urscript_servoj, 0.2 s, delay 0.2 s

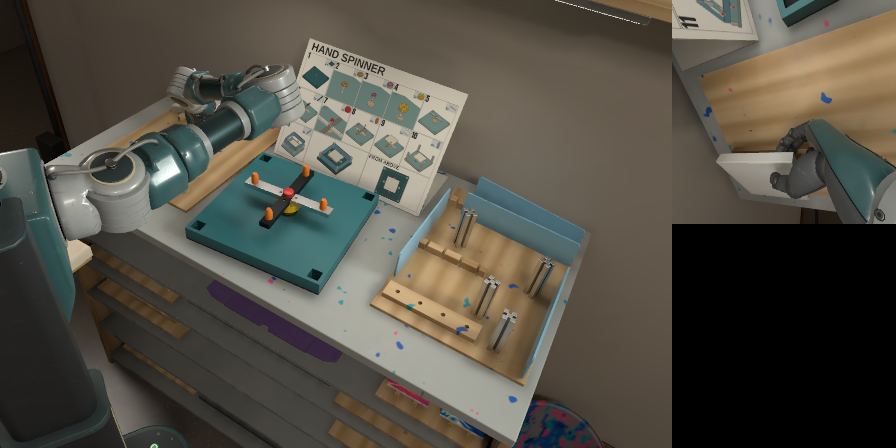R joints 102 67 -124 92 54 -52 -118, 622 -478 918, 88 -40 -27, -31 -4 -95, 27, tips 15 26 125, 24 67 126, 6 68 126, -10 41 66, -21 40 59. Torso joints 669. Base. Camera -609 -135 1708, 62 -39 -68, -45 -89 9
servoj([1.7879, 1.1770, -2.1578, 1.6037, 0.9385, -0.9068, -2.0579])
rq_move(183)
set_thumb([0.015, 0.026, 0.125])
set_index([0.024, 0.067, 0.126])
set_middle([0.006, 0.068, 0.126])
set_ring([-0.010, 0.041, 0.066])
set_little([-0.021, 0.040, 0.059])
set_torso([0.669])
set_base([0.000, 0.000, 0.0000])

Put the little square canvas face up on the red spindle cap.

servoj([1.7854, 1.1836, -2.1752, 1.6323, 0.8448, -0.9069, -2.0971])
rq_move(254)
set_thumb([0.015, 0.035, 0.124])
set_index([0.024, 0.058, 0.125])
set_middle([0.006, 0.059, 0.125])
set_ring([-0.010, 0.041, 0.065])
set_little([-0.022, 0.040, 0.059])
